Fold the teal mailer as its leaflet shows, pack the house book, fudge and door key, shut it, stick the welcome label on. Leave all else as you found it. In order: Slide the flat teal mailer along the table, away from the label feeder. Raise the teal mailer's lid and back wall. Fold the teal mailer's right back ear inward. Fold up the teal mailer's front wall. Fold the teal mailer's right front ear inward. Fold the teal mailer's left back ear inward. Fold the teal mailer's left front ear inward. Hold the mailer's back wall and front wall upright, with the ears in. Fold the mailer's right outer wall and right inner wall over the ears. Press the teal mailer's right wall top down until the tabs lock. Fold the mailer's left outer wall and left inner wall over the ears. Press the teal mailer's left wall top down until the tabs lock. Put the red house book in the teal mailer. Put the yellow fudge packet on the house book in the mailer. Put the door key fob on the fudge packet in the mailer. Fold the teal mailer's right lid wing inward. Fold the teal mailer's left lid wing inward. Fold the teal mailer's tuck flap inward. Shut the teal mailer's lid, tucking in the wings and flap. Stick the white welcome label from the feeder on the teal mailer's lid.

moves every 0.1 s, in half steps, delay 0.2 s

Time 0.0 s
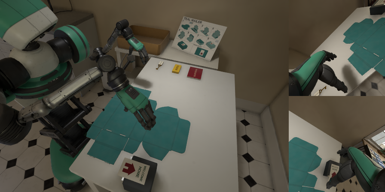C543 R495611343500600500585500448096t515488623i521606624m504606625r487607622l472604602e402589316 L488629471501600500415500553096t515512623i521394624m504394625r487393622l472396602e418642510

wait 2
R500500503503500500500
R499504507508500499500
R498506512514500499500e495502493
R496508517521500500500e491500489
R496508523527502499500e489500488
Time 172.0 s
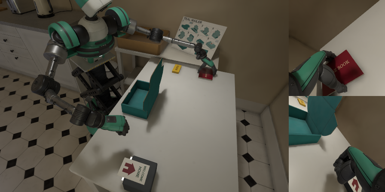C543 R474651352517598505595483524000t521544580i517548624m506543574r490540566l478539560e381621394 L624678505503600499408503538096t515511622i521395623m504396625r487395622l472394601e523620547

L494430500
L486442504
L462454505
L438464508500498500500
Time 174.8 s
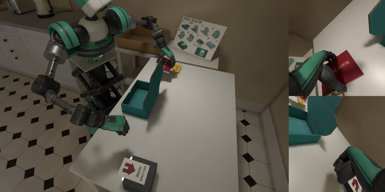C543 R474651352517598505595483524000t521544580i517548624m506543574r490540566l478539560e381621394 L536654497486598510408483534096t514510623i521395623m504395625r487395622l472394601e513609587

L442498467511496499500
L442498467511496499500e517536430
L437498460508496496500e520524423
L433496452506496492500e526502413
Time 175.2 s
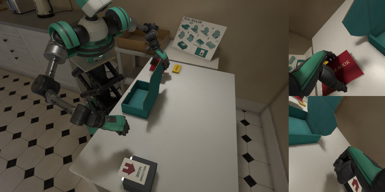C543 R474651352517599505595483524000t521544580i517548624m506543574r490540566l478539560e381621394 L524654491485597517407480530096t515511623i521395623m504396625r487395622l472394601e517620575

L433498443506498490500e536470405
L437496432502500486500e537446397
L439498423494500485500e526446394
L444498417490502487500e512464395
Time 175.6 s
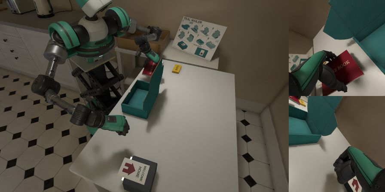C543 R474651352517598505595483524000t521544580i517548624m506543574r490540566l478539560e381621394 L511654481490597521405484527096t515511623i521395623m504396625r487395622l472394601e522620558

L450498414488504490500e500474401
L457500411485504493500e495468407
L462502408485504496500e492452413
L470502405485506496500e489440417
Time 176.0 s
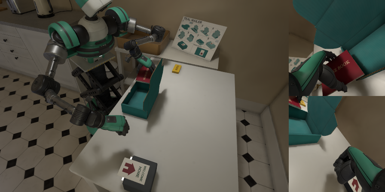C543 R474651352517599505595483524000t521544580i517548624m506543574r490540566l478539560e381621394 L501654464499599515405495529096t515511623i521395623m504396625r487395622l472394601e525612536

L479502401485506496500t498484502i500505501r501504501e482442422
L490504397484506497500e477468434
L496504405484506500500e477492449
L499502442489506501500
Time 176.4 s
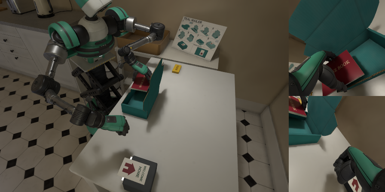C543 R474651352517598505595483524000t521544580i517548624m506543574r490540566l478539560e381621394 L496655444503600505405501532096t515510623i521394623m504395625r488395622l472394601e523601519

Lt498486502i499507502m500512501
hold
hold
hold
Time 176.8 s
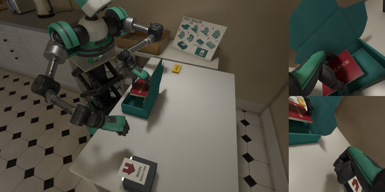C543 R474651352517598505595483524000t521544580i517548624m506543574r490540566l478539560e381620394 L495656433503600499406503535096t515510623i520394623m504395625r488395622l472394601e519600512

L498514480
L498532462
L498546459
L499550470t497486502i500507502m501512501r500505501
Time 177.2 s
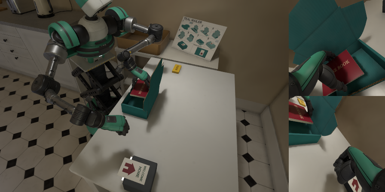C543 R474651352517598505595483524000t521544580i517548624m506543574r490540566l478539560e381620394 L495658431503600499406503535096t515510623i520394623m504395625r488395622l472394601e519601511

L500558484
L499564492e489524491
L501558496
L500544497
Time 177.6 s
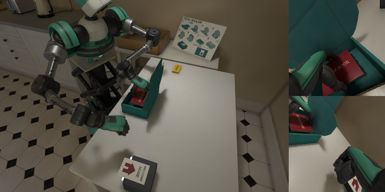C543 R474651352517598505595483524000t521544580i517548624m506543574r490540566l478539560e381620394 L495669425503600499406503535096t515510623i520394623m504395625r487395622l472394601e515606506

L500530500
L499520502
L499510502
hold
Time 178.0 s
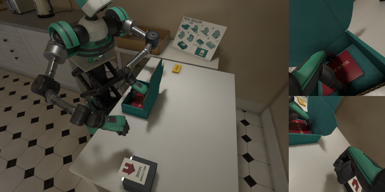C543 R474651352517598505595483524000t521544580i517548624m506543574r490540566l478539560e381620394 L495678425503600499407503535096t515510623i520394623m504395625r487395622l472394601e514610506

hold
L500498500t496486502i501506502
hold
hold
hold
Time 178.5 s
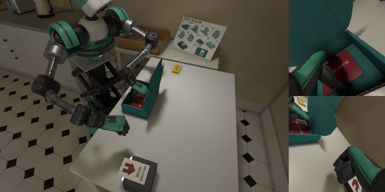C543 R474651352517598505595483524000t521544580i517548624m506543574r490540566l478539560e381620394 L495678425502600499406503535096t514510623i521394623m504395625r487395622l472394601e514611506

L499500502t498488502i500505502m501510501
Lt499495501i500502501m500504501r500502500
Lt500501500i500500499m500499500r500499500
L500500500t500501500i500499499m500499500r500499500l500499499
Lt500501500i500498499m500498499r500498500l500498498
Lt500501500i500497499m500498499r500497499l500497498
Lt500504499i500495497m500496498r500495497l500495497
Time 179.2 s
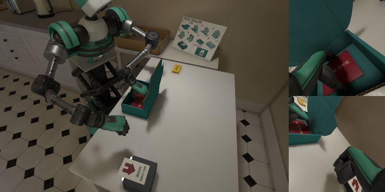C543 R474651352517598505595483524000t521544580i517548624m506543574r490540566l478539560e381620394 L495678425503600499406503535096t514513622i521393623m504394625r487394622l472394601e514611506

Lt501506497i500494497m500496498
Lt501504498i500496498
Lt501501499i500499500l500501501
Lt500499500i500502501m500498499l500503502
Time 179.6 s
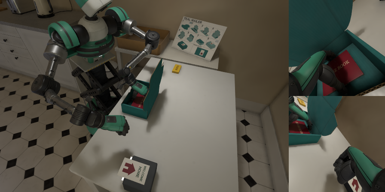C543 R474651352517598505595483524000t521544580i517548624m506543574r490540566l478539560e381620394 L495678425503600499407503535096t514517621i521388620m504391624r487389619l472389597e514611506

Li500503502
hold
Lm500498499
hold
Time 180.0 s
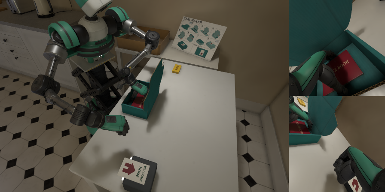C543 R474651352517598505595483524000t521544580i517548624m506543574r490540566l478539560e381620394 L495678425503600499407503535096t515518620i521388620m504389623r487389619l472391599e513611505

L500490500t500499500
L500480503
L500462503m499499500
L499446504
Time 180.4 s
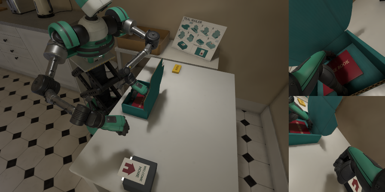C543 R474651352517598505595483524000t521544580i517548624m506543574r490540566l478539560e381620394 L495677425503600499407503535096t515517620i521389621m504388622r487389619l472391599e514611506

L499434507
L498430512m500501500e512464507
L501432524
L503436537
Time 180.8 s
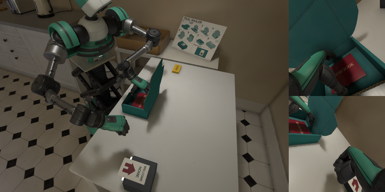C543 R474651352517598505595483524000t521544580i517548624m506543574r490540566l478539560e381620394 L495666426503600499407503535096t515517620i521389621m503388622r487389619l472391599e515607507

L503458534
hold
L500496503
hold
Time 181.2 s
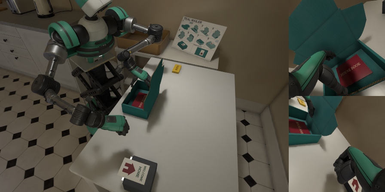C543 R474651352517598505595483524000t521544580i517548624m506543574r490540566l478539560e381620394 L496655432503600498406503535096t515517620i521389621m503388622r487389619l472391599e519601511

hold
hold
B500498502
B500491509
B500480520
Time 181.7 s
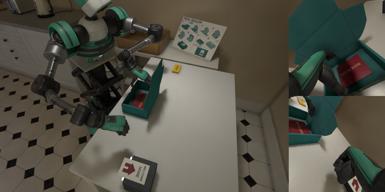C543 R474651352517598505595483524000t521544580i517548624m506543574r490540566l478539560e381620394 L496655432503600499406503535096t515517620i521389621m503388622r487389619l472391599e519601511

B500467532
B501456542
B502448550
B502444555
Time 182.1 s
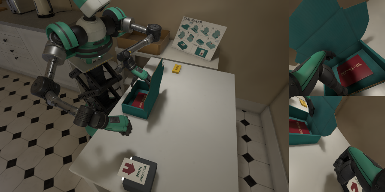C543 R478651351516599505594483529000t521544580i517548624m506543574r490540566l478539560e382620387 L496655431503600499405503531096t515517620i521389621m503388622r487389619l472391599e514601512

B502443556
B502445555
B502449551
B501456544
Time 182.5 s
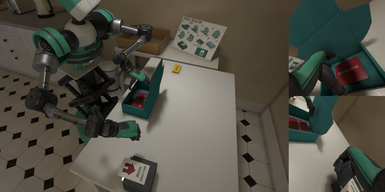C543 R488651345515598508589483543000t521544580i517548624m506543574r490540566l478539560e388620368 L493655427503600499401503516096t515517620i521389621m503388622r487389619l472391599e500601510

B501465534
L500500503 B500477523
B500489511
hold
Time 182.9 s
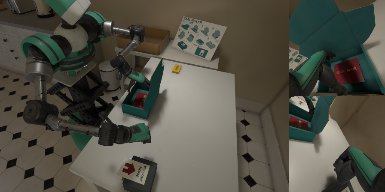C543 R497652342514598510582483554000t521544580i517548624m506543574r490540566l478539560e396620352 L492655424503600500400503503096t515517620i521389621m503388622r487389619l472391599e489601507

hold
hold
hold
hold
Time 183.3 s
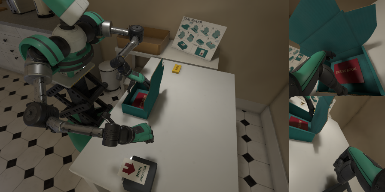C543 R499651343514598510581483555000t521544580i517548624m506543574r490540566l478539560e397620350 L492655424503600500400503501096t515517620i521389621m503388622r487389619l472391599e487601507

L503498524500504500500t500497503i500505503m501504503r500504502l500505504
L510496550500506500500t500491504i500510504m501510503r500510503l500509506
L513496566500508500500t500489503i500513503m500512502r500511502l500509506
L513496568502508501500t500496501i500503501m500499500r500505501l500503502
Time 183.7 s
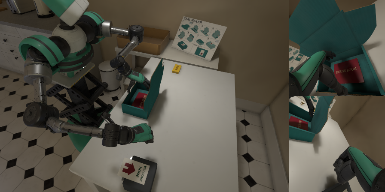C543 R499651342514598510581483555000t521544580i517548624m506543574r490540566l478539560e397620350 L492655425503600500400503503096t515517621i521390622m504389623r487389619l472392600e487601508

L519496584502512501500t500494502i500500501m500499501r500503500l500502501e494486600
L529494603502514501500t500506498i500501500m500504500r500503500l500502501e484482625
L535494613500516503500t500501500i500506500m500505500r500504500l500502501e468482640
L541496613500516503500t500496500i500501500m500505500e455488637
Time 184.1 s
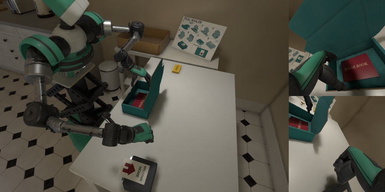C543 R499651342514598510581483555000t521544580i517548624m506543574r490540566l478539560e397620350 L495655440503600500400503509096t515508624i521398625m504395625r487399621l472400605e487600525

L548496608502516501500i500499499m500503500e444486626
L553498605502516501500t500497501i500502500m500504500
L559498601502512501500t500491502i500509500m500505500
L563500600502508501500t500499500i500499499m500501500
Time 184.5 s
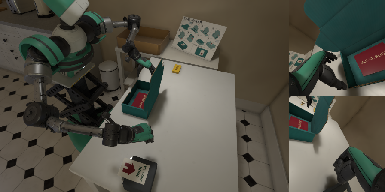C543 R499651343514598510581483555000t521544580i517548624m506543574r490540566l478539560e397621350 L503654462501600500402502520088t515504625i521402626m504402625r487403621l472402606e479597553

L572500595t500492500i500499500m500501500
L576500587t500503498i500496499m500498500
L566502571500500500500m500498500
L553502552t500505499
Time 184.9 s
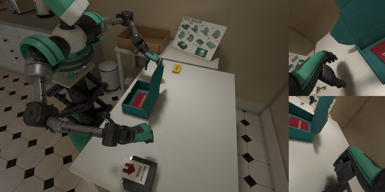C543 R499651342514598510581483555000t521544580i517548624m506543574r490540566l478539560e397620350 L516654482501600500404501527080t515500625i521404626m504405625r487403621l472402606e466596570

L546500541i500499500
L549500541500500500500
L563500553
L576502561
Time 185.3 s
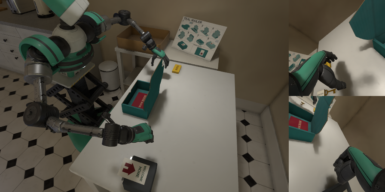C543 R499651342514598510581483555000t521544580i517548624m506543574r490540566l478539560e397620350 L528654495501600500404501527085t515503624i521403625m504403625r487403621l472402606e461596575

L573504556500502500500e507492495
L561504543500504500500e508496494
L553500534500504500500e509500492
L551504532500504500500e511502491
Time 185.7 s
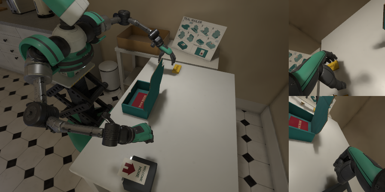C543 R499651342514598510581483555000t521544580i517548624m506543574r490540566l478539560e397620350 L542655506500600500404500528085t515503624i521403625m504403625r487403621l472402606e461595575

L554504532500506500500e518500484
L555508531500506500500
L558506528500506500500
L555508525500506500500
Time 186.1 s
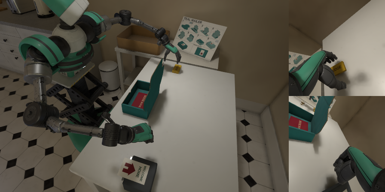C543 R499651342514598510581483555000t521544580i517548624m506543574r490540566l478539560e397620350 L553656513500600500405500531085t515503624i521403625m504403625r487403621l472402606e464595572

L544516522500508500500
L533530517500508500500
L519552508
L507566504
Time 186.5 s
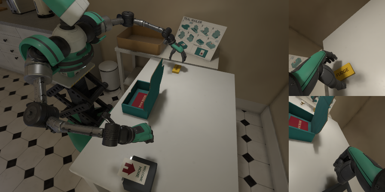C543 R499651342514598510581483555000t521544580i517548624m506543574r490540566l478539560e397620350 L564658518500600500406500535085t515503624i521403625m504403625r487403621l472402606e469596567

L500550500
hold
hold
L499498502
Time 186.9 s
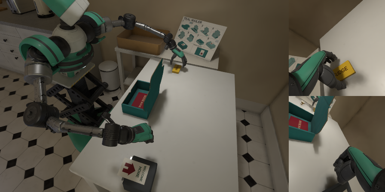C543 R499651342514598510581483555000t521544580i517548624m506543574r490540566l478539560e397621350 L567669520500600501407499537085t515503624i521403625m504403625r487403621l472402606e471600564

L499502502t500496500i500503500m500503500r500503500l500502501
L500522506t500495501i500502500m500501500r500504500l500503502
L502540507500502500500t500488501i500506501m500503500
L502544507t500497500i500502500m500501500
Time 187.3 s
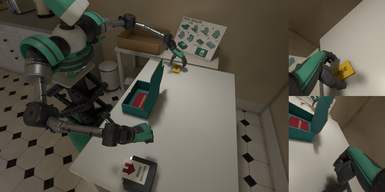C543 R499651342514598510581483555000t521544580i517548624m506543574r490540566l478539560e397620350 L567669520500600500407500537084t515502624i521404625m504404625r488404621l473403606e471600564

L502536504t500492500i500505500m500503500
L502528501t500505499i500499499m500501500e504504493
L500520500i500498500e502500494
L500508500
